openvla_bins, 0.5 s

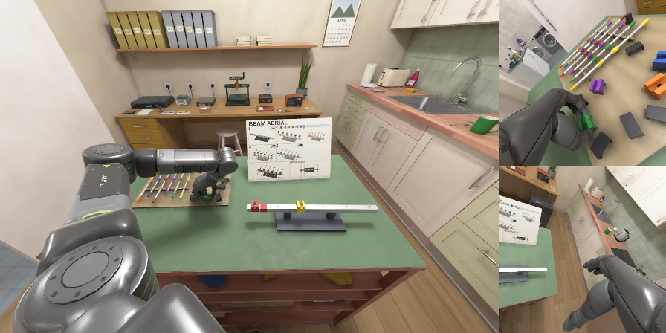R 374 -85 157, 2 79 61, 62 -49 62, 96, tips 15 -12 123, 21 106 124, 4 106 125, -13 107 122, -28 104 102. L -178 122 699, 2 79 61, 100 4 -8, 25, tips 15 -26 124, 24 -66 125, 6 -66 125, -10 -40 63, -21 -39 57. Base. Head 38 36. Camera 554, -2 -79 -61

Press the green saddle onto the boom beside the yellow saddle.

128 128 128 128 128 128 255 128 128 128 128 128 128 128 128 128 128 128 128 128 128 128 131 102 107 128 134 132 27 128 130 129 128 128 128 128 128 128 128 127 125 128 127 125 128 128 128 128 128
